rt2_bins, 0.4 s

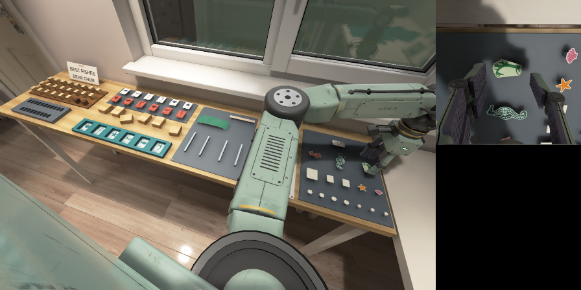R 761 -259 47, -1 0 -100, -99 -15 1, 57. Base. Camera 224 36 546, 56 30 -77, 46 -89 0

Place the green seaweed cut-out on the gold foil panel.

0 129 127 124 127 129 127 134 128 128 128
